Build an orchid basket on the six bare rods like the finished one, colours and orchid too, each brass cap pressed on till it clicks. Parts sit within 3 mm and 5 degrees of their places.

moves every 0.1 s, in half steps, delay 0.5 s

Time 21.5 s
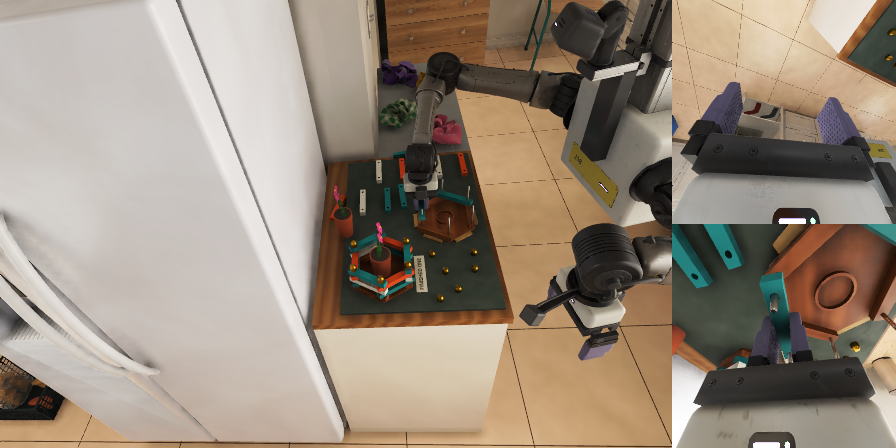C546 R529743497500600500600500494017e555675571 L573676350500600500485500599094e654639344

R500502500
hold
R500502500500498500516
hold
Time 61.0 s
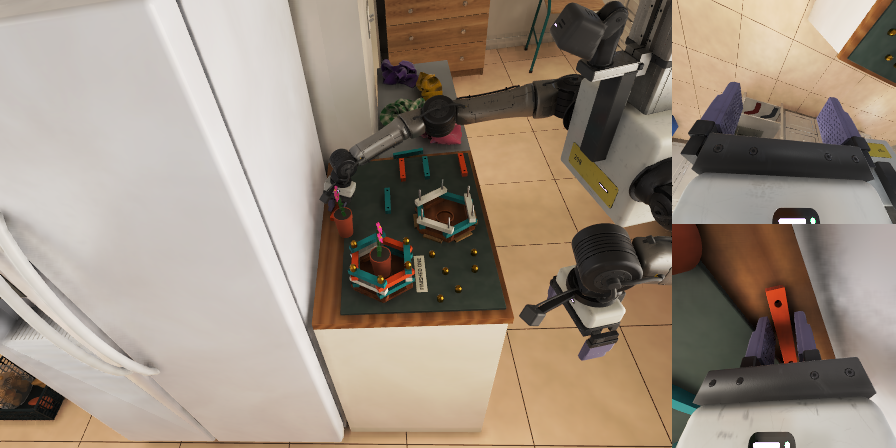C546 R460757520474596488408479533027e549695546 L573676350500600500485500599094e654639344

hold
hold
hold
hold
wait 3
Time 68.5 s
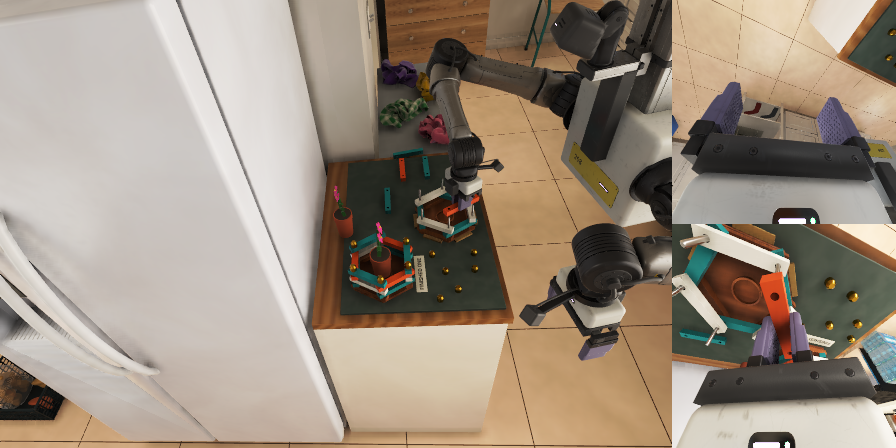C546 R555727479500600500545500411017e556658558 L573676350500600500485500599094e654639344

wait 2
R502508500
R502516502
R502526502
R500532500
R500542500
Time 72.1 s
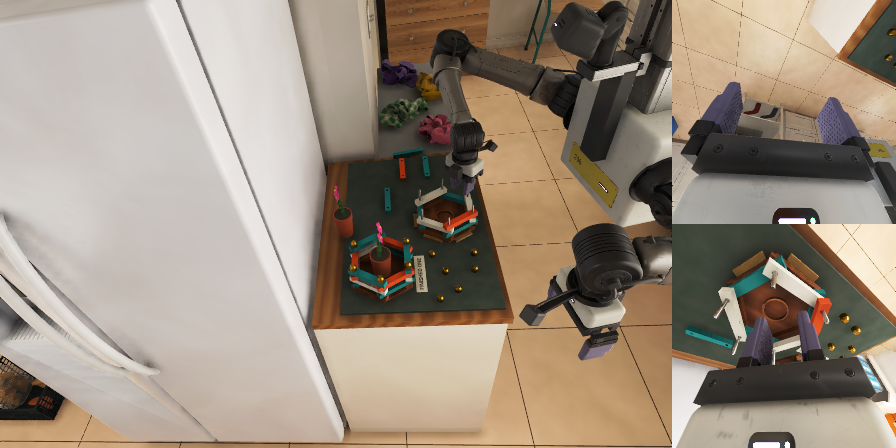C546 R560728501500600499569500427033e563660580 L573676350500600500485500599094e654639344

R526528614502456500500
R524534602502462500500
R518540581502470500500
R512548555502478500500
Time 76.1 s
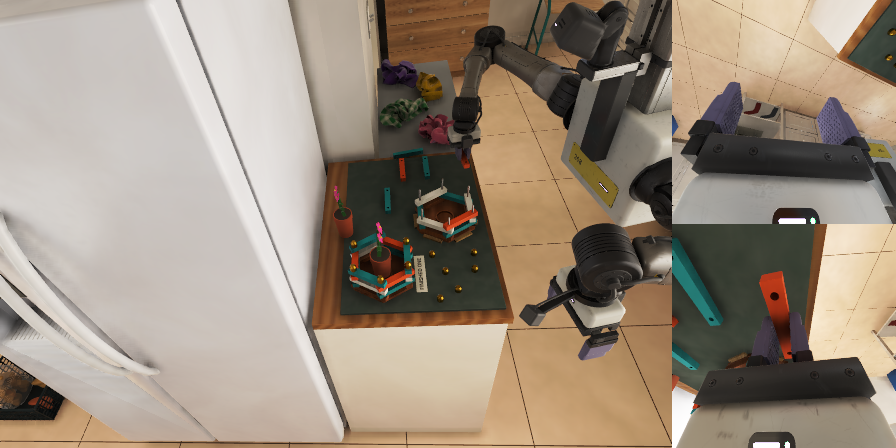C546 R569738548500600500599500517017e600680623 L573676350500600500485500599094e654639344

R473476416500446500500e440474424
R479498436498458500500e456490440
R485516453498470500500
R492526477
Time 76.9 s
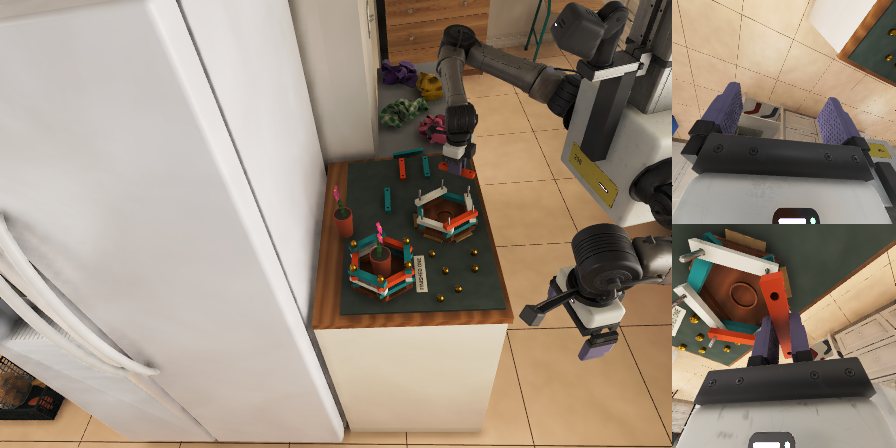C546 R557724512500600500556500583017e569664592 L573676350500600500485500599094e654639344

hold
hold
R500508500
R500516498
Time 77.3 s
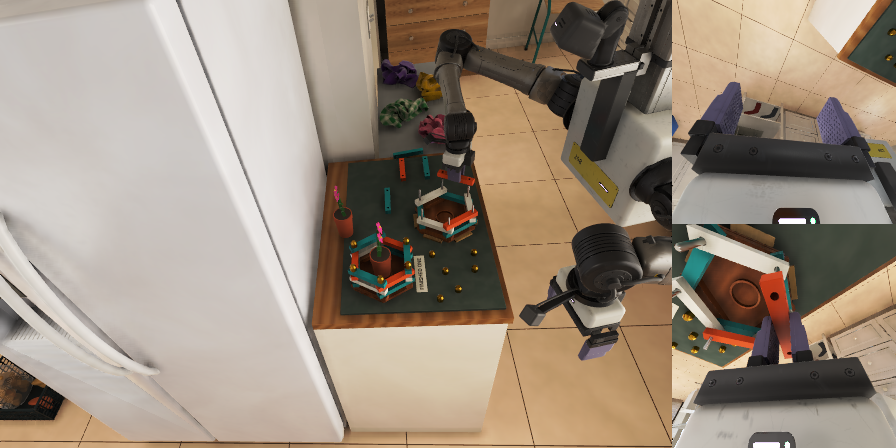C546 R557728511500600500555500584017e567666591 L573676350500600500485500599094e654639344

R500526498
R500532500
R500542502
R500548500500498500500
R500540500
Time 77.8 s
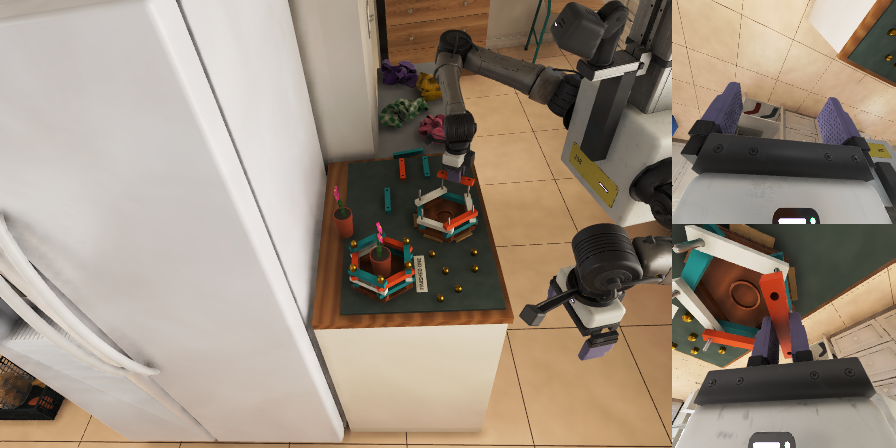C546 R557729511500600500555500584017e567667590 L573676350500600500485500599094e654639344

R500526500
hold
hold
R500502500
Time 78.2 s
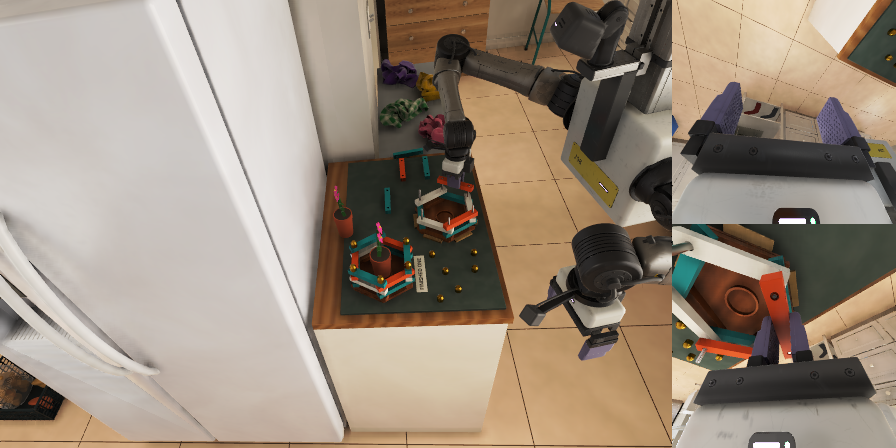C546 R557737511500600500555500584017e565672590 L573676350500600500485500599094e654639344

hold
R500502500500500500516
hold
hold
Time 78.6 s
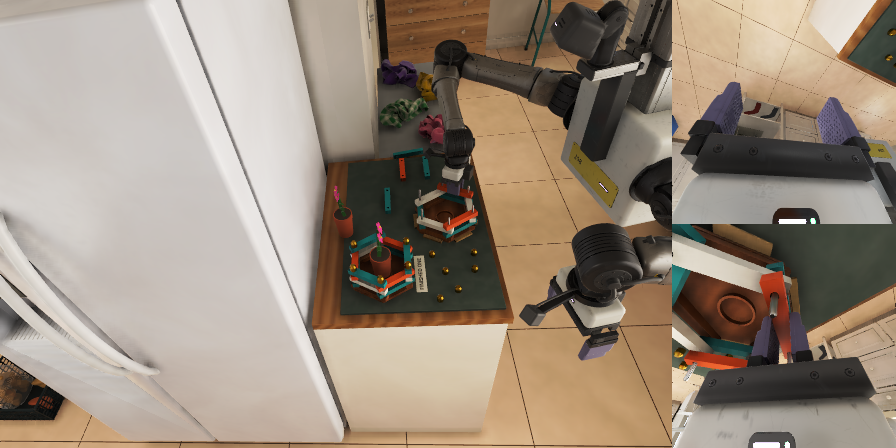C546 R557741511500600500554500584017e565673589 L573676350500600500485500599094e654639344

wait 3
R500498500
R500486500e502486498
R498468502500502500500e506478501
R487446515500510500500e518472516
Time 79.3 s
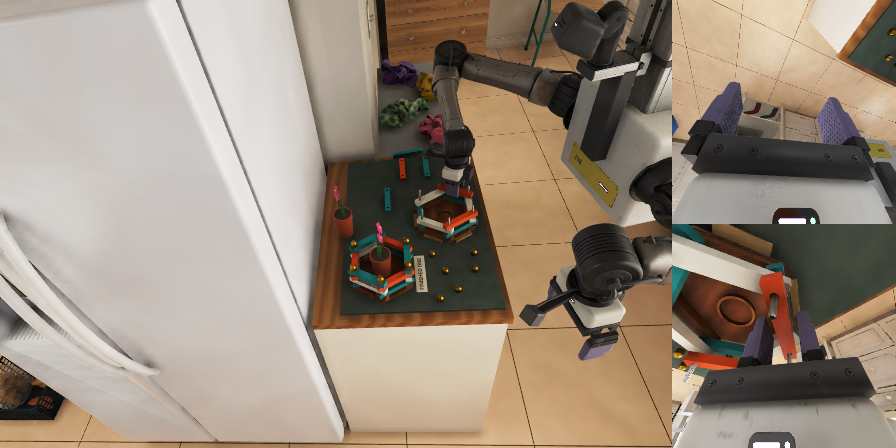C546 R557742511500600500554500584033e565674589 L573676350500600500485500599094e654639344

R473434535500522500500e532472535
R451448567500540500500e546484556
R431476593500556500500e551504563
R423504608500564500500e551520563
R421520611500566500500e543524552
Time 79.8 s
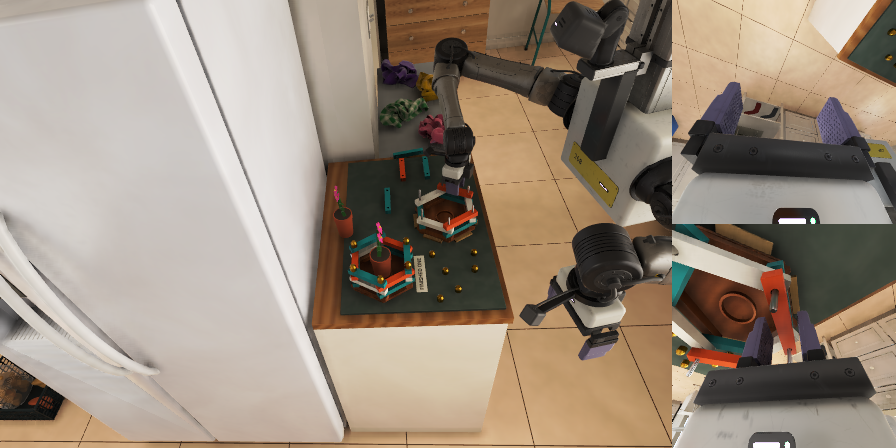C546 R557739511500600500555500584033e565671590 L573676350500600500485500599094e654639344

R419530611500566500500
R420532607502564500500
R427536598502560502500
R438540585500552502500
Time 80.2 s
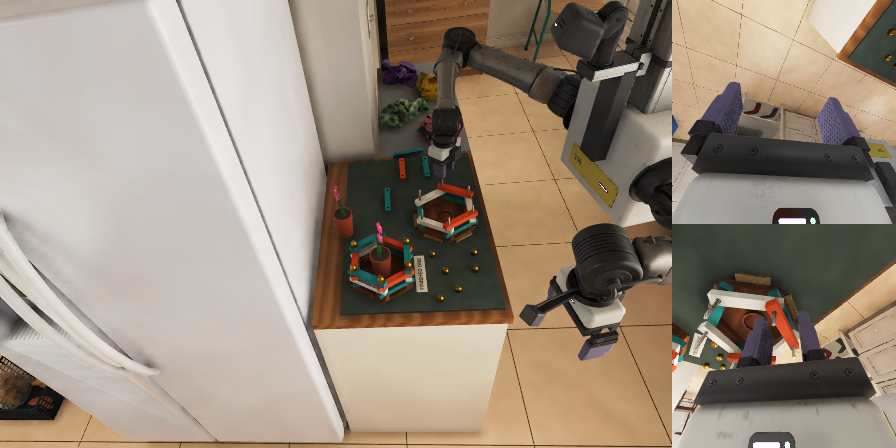C546 R546729526500600500578500562033e576669603 L573676350500600500485500599094e654639344

R452548563500538502500
R468554543502526500500
R484546520e494512497
R495532507e496502496
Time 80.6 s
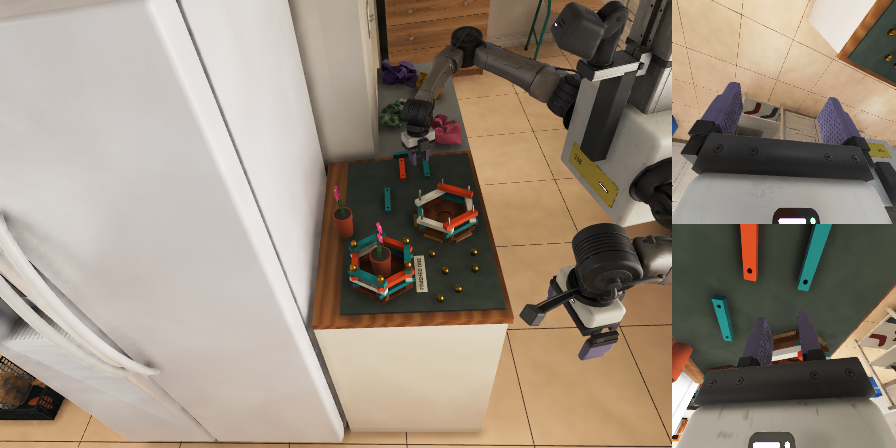C546 R531734546501600500597499526033e581674609 L573676350500600500485500599094e654639344

R498516500500500502500
hold
hold
hold
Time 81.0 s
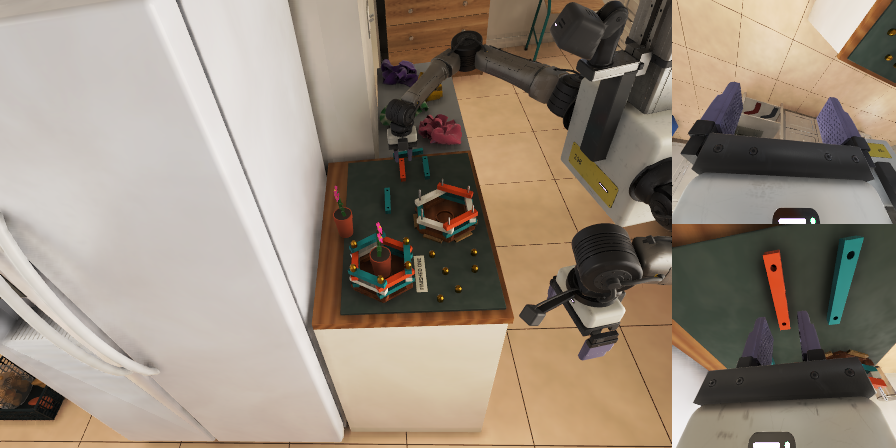C546 R521744561501600500600499495033e582679611 L573676350500600500485500599094e654639344

R500510500
R502520498
R502530498
R500534498
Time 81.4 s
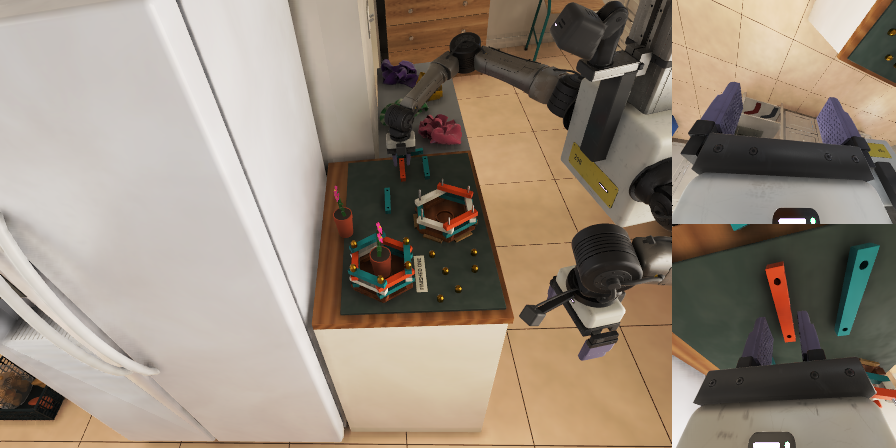C546 R520747561500600500600500495033e582679610 L573676350500600500485500599094e654639344

R500530500500502500500
R500520500
R500510500
hold
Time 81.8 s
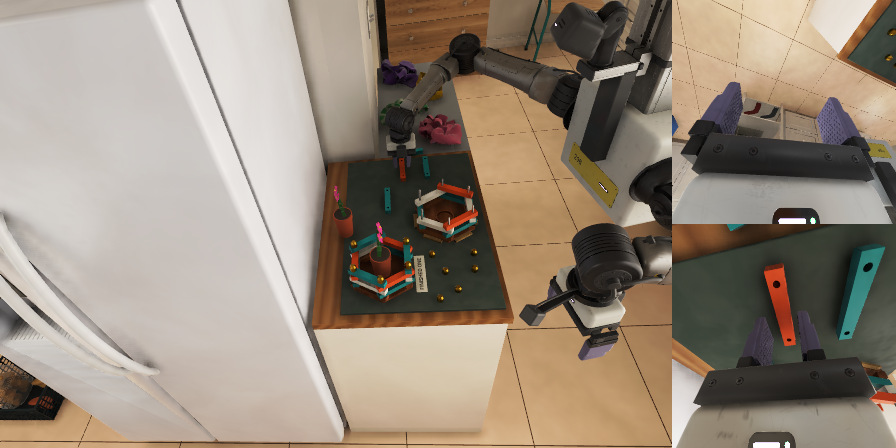C546 R521751561500600500600500495033e581680610 L573676350500600500485500599094e654639344

hold
hold
R500500500500500500478
hold
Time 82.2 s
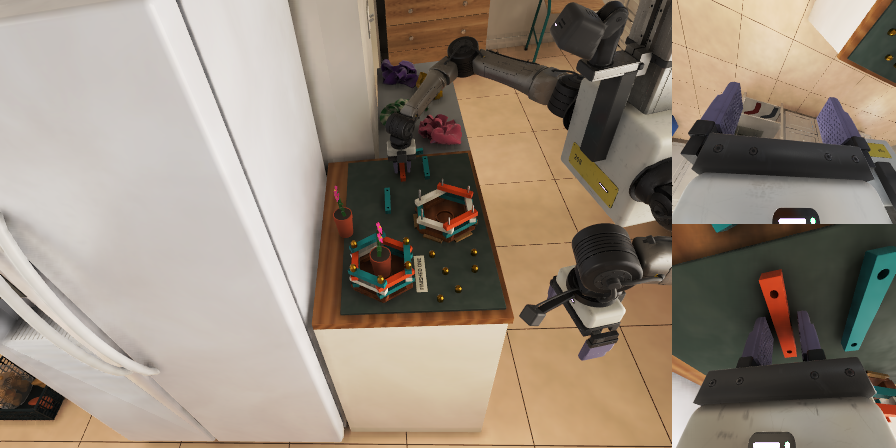C546 R520755561500600500600500494033e580682609 L573676350500600500485500599094e654639344

hold
hold
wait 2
R500494500
R500482500500500500493
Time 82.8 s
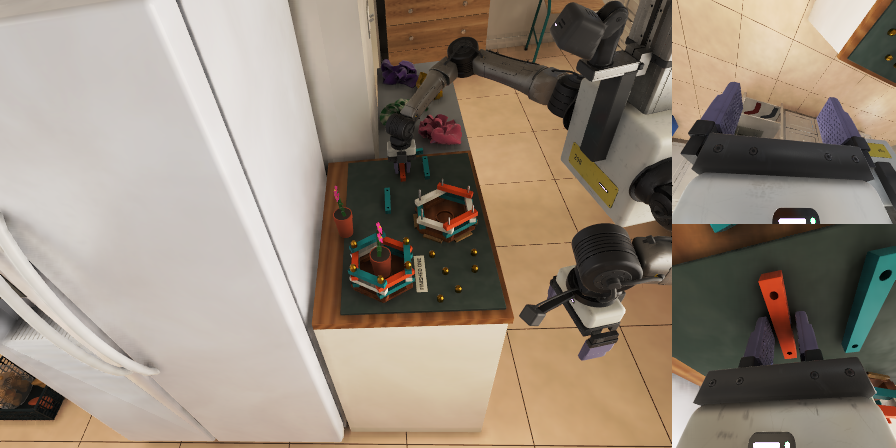C546 R521755561500600500600500494021e580682609 L573676350500600500485500599094e654639344

R499462494500500500504
R502440484
R506428457
R509428427e479464476
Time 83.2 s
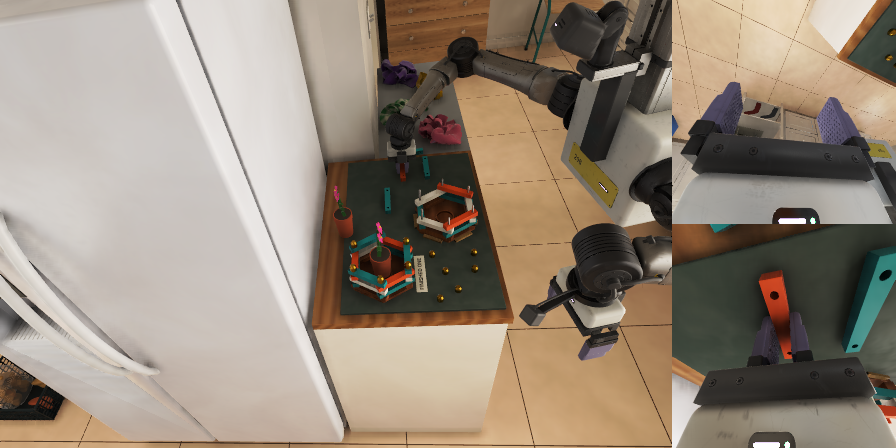C546 R521755561500600500600500494017e580682609 L573676350500600500485500599094e654639344

R512436400e464460457
R513446388e456460446
R514454384
R514456382
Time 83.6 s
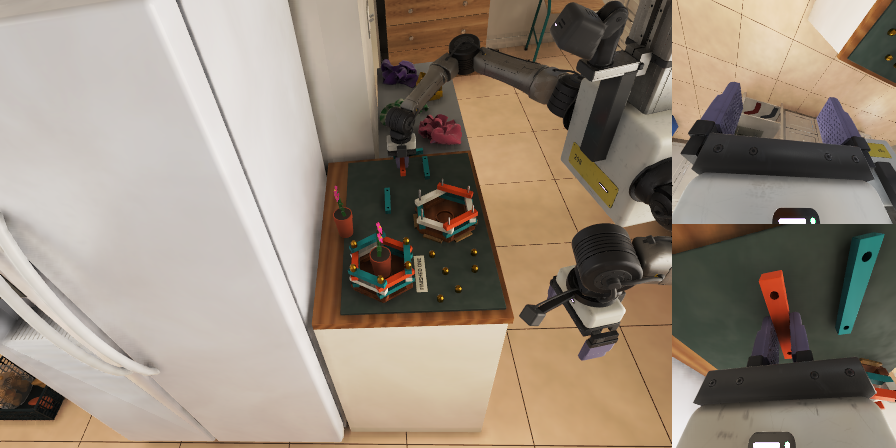C546 R521744557500600500600500494017e581678609 L573676350500600500485500599094e654639344

R514456384
R515458386
R513464390e462470421
R512474396e466474421
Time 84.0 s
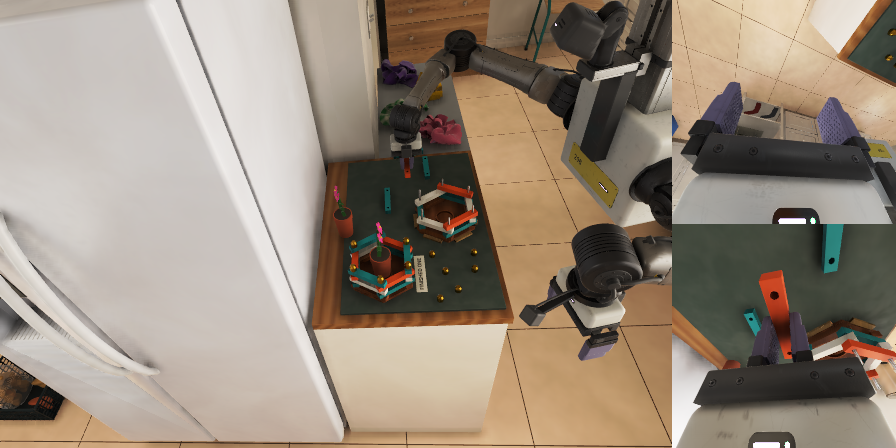C546 R524732535500600501600500494017e572671599 L573676350500600500485500599094e654639344

R511490412e471486433
R509512433e477500448
R506526459
R502528484
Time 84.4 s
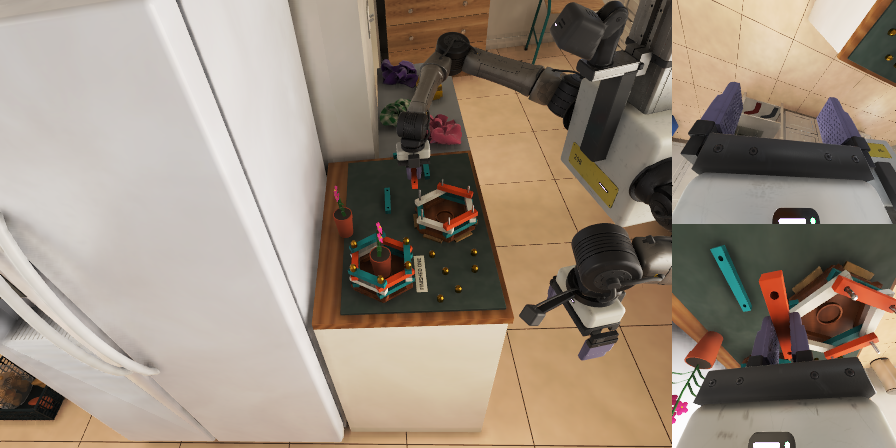C546 R527724511500600501600500494017e563665583 L573676350500600500485500599094e654639344

R500520498
R500512500
R500506500
hold
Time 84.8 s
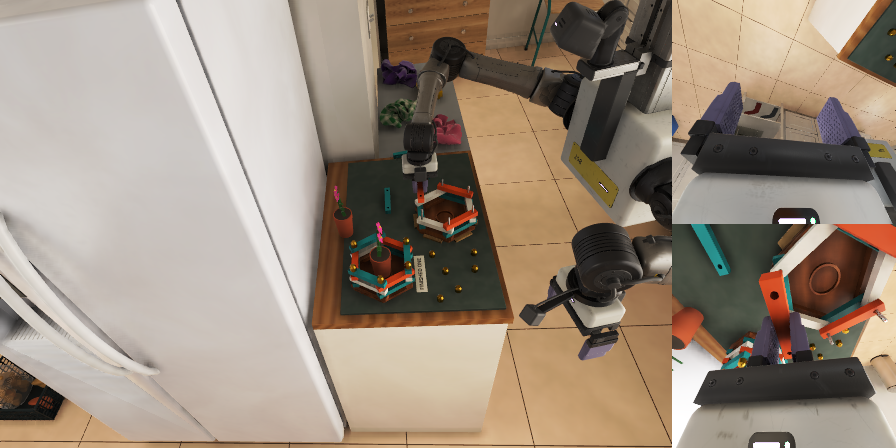C546 R529725497500600501600500494017e558664571 L573676350500600500485500599094e654639344

hold
hold
hold
R500508500500498500500
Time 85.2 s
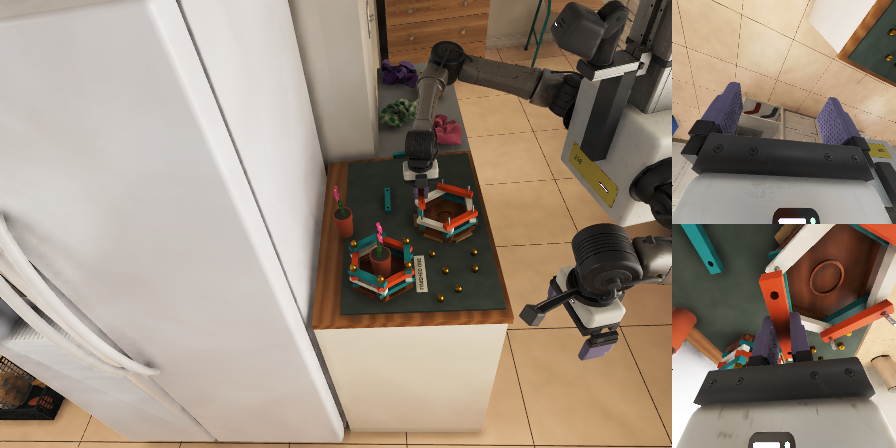C546 R529728496500600500600500494017e557665571 L573676350500600500485500599094e654639344

R498518500
R500526502
R500530500
R500542500
R500550500
R500542500
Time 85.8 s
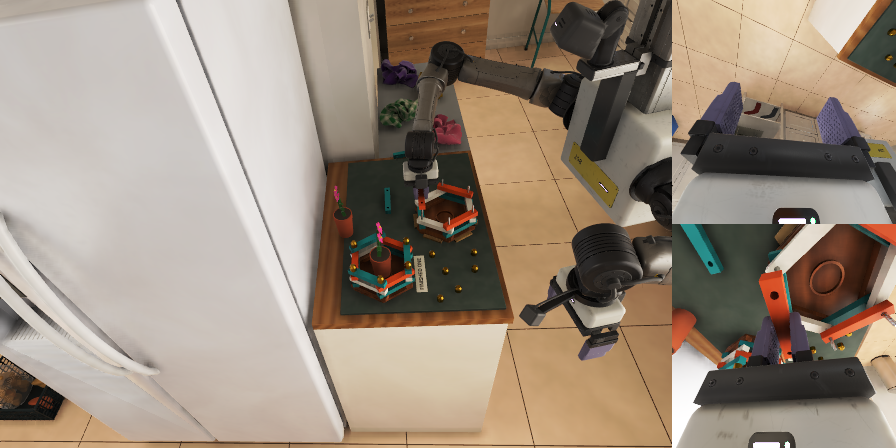C546 R528729496500600500600500495017e557666571 L573676350500600500485500599094e654639344

R500528500
hold
R500504500
R500502500
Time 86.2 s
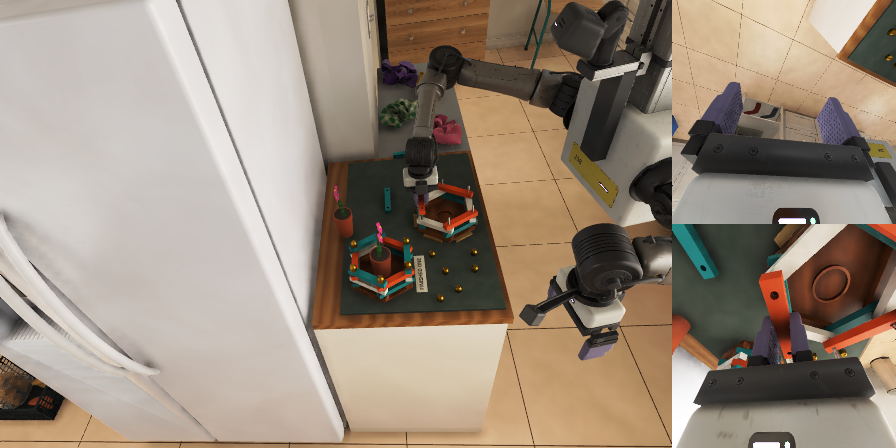C546 R528737496500600500600500495017e556671570 L573676350500600500485500599094e654639344

hold
R500502500500500500516
hold
hold
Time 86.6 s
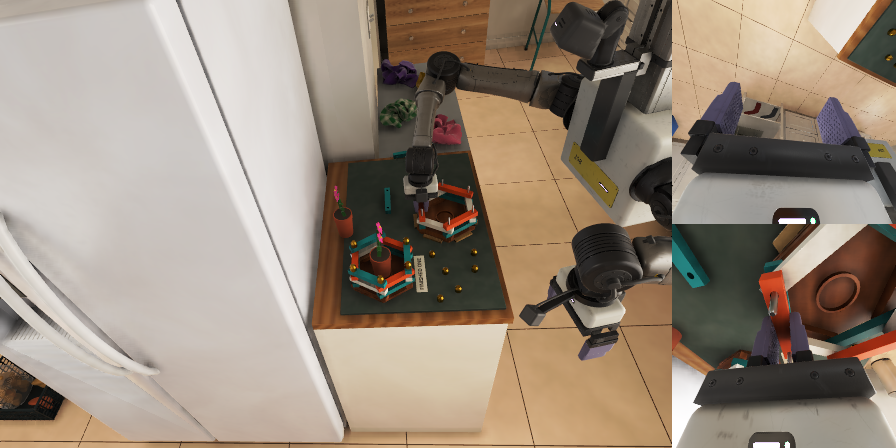C546 R528741496500600500600500495017e555673570 L573676350500600500485500599094e654639344

hold
hold
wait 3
R500498500
R500488500
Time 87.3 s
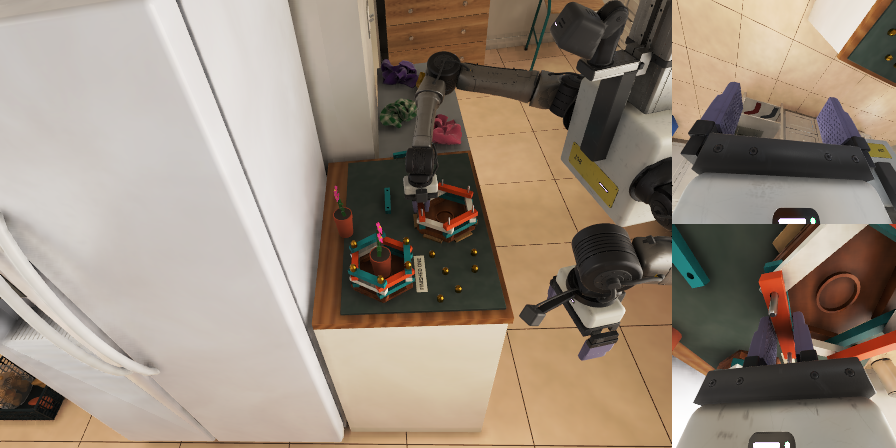C546 R528742496500600500600500495032e555673570 L573676350500600500485500599094e654639344

R498476502
R493454507e509472507
R484440518e514466517
R460448542e515480527
R439476569e514502537
R426508582500502500500e512516537
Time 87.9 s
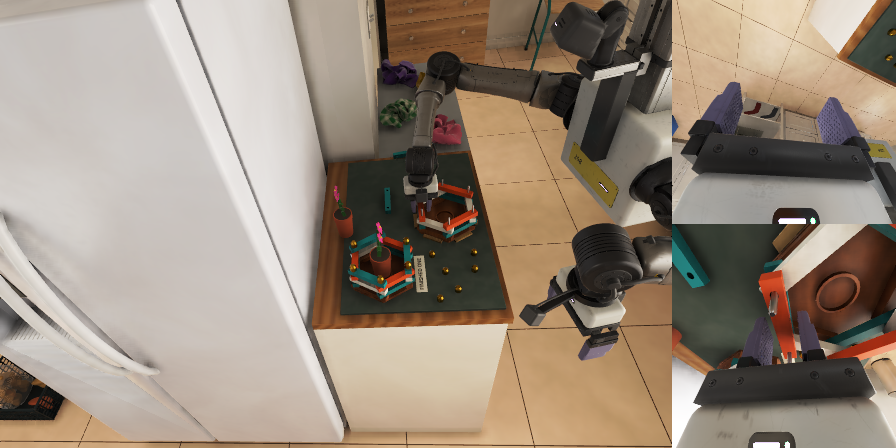C546 R528740496500600500600500495033e556672570 L573676350500600500485500599094e654639344

R426532580e507528529
R433548571e504532522
R444552562
R462554542
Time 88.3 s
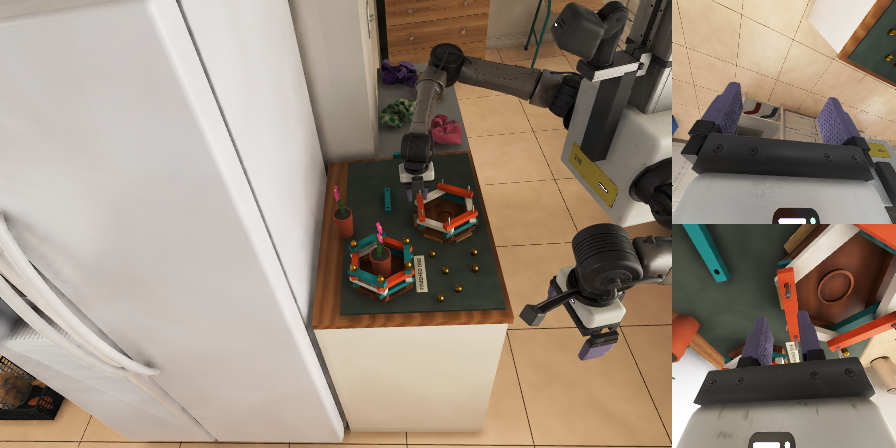C546 R523730502500600500600500495033e558668575 L573676350500600500485500599094e654639344

R478552522
R491542509
R498528502
R500512500
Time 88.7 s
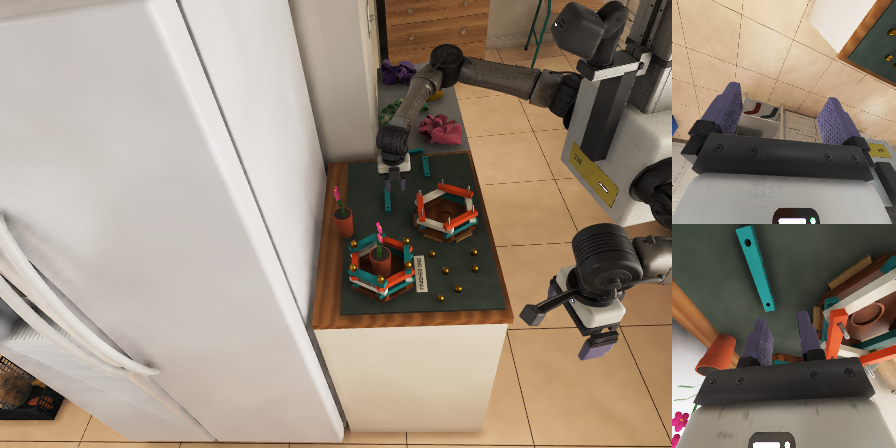C546 R508737518500600500600500494033e559674580 L573676350500600500485500599094e654639344

hold
hold
R500508500
R500518500
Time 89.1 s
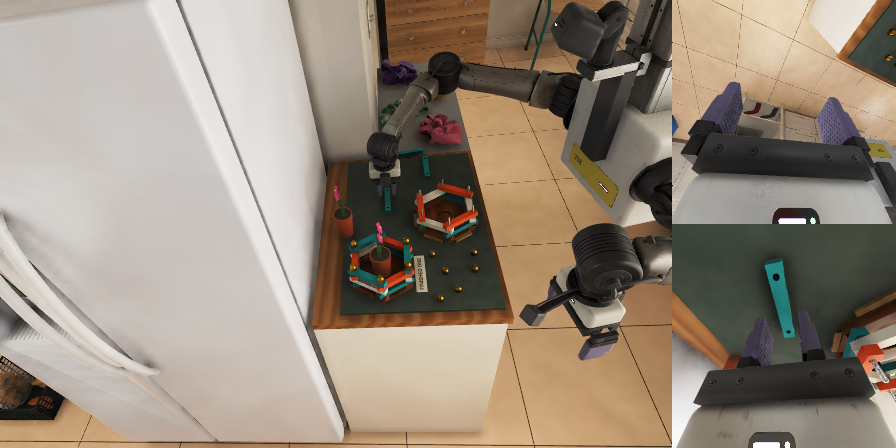C546 R504746523500600500600500494033e558679580 L573676350500600500485500599094e654639344

R500530500
R500532500
R500528500
R500520500
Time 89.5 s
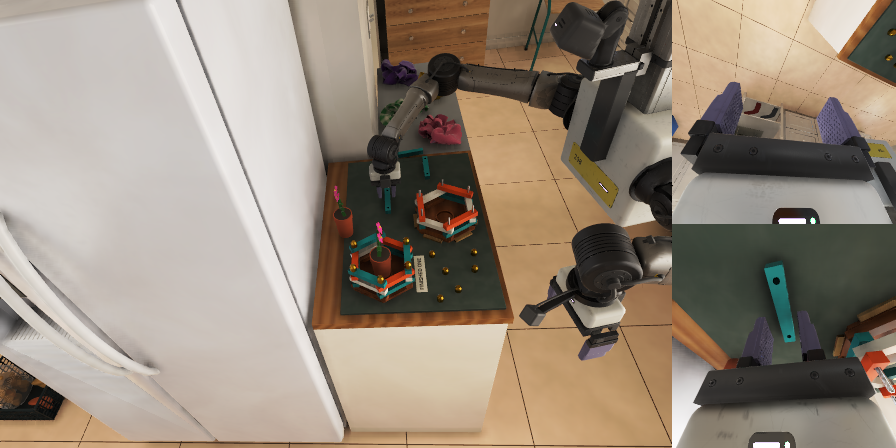C546 R504748523500600500600500494033e558679580 L573676350500600500485500599094e654639344

R500510500
hold
hold
R500500500500500500478
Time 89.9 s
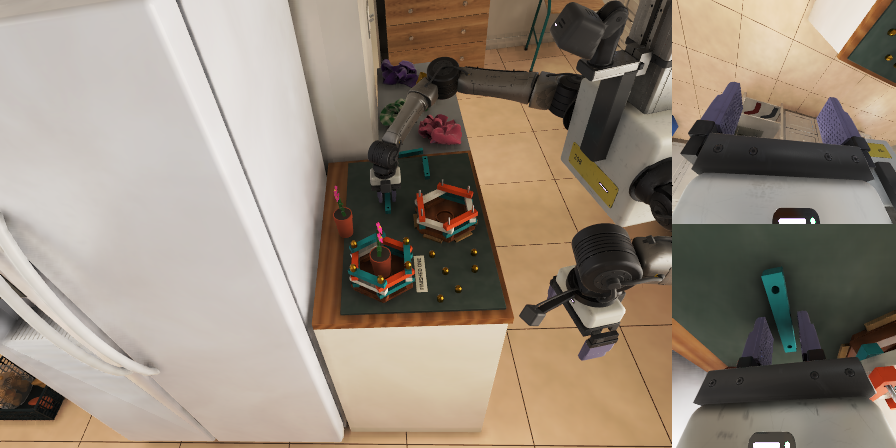C546 R504754523500600500600500494033e558682579 L573676350500600500485500599094e654639344

hold
hold
hold
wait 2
R500498500
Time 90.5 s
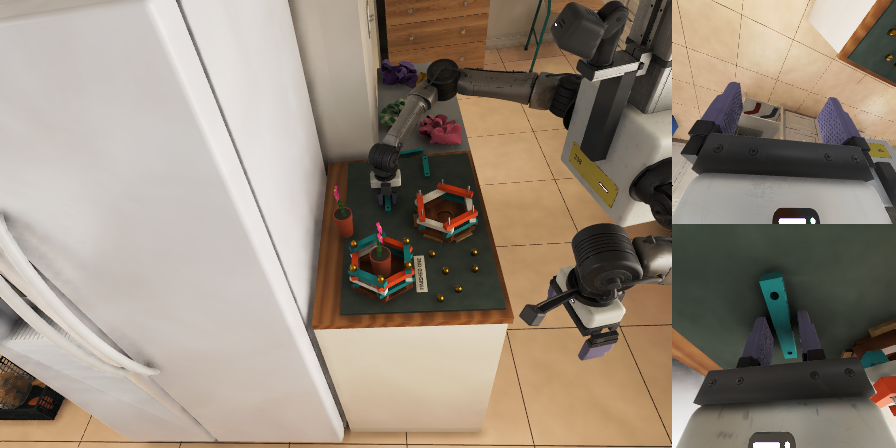C546 R504755523500600500600500494033e558683579 L573676350500600500485500599094e654639344

R500488500500500500493
R502474500500500500504
R508450497500506500500
R518430494500516500500e511456513
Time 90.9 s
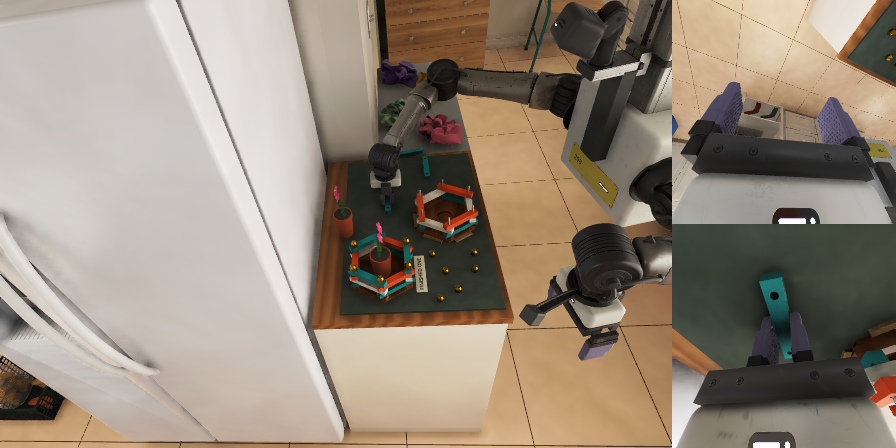C546 R504755523500600500600500494017e558683579 L573676350500600500485500599094e654639344

R537422488500534500500e516448518
R557424484500550498500e518450520
R570432479500560498500e520456522
R574438476500564498500e522456522
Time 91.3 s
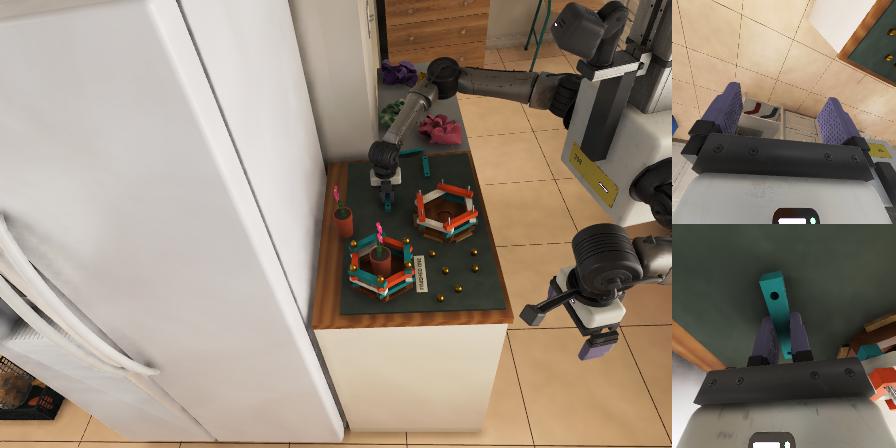C546 R505750523500600500600500493017e558680580 L573676350500600500485500599094e654639344

R576444476500566500500e520458516
R574450476500566500500e520460514
R570460477500562498500e515466507
R564472479500556498500e513472505
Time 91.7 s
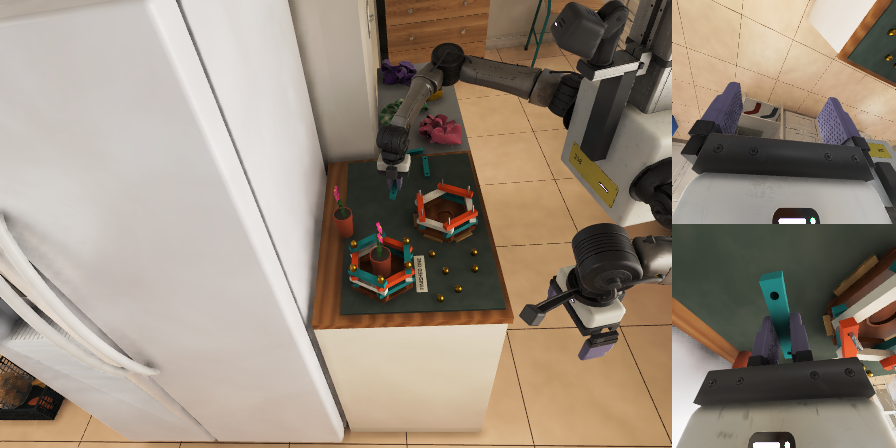C546 R515734519500600500593500462017e562670584 L573676350500600500485500599094e654639344

R551494483500546498500e506484501
R537516488500532498500
R519526494500518500500
R506524497
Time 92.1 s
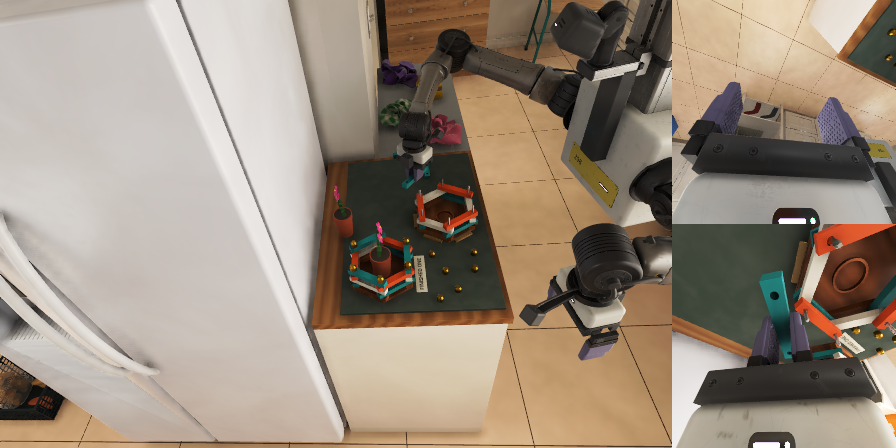C546 R530724515500600500566500425017e566662587 L573676350500600500485500599094e654639344

R500516500
R498508500
hold
hold
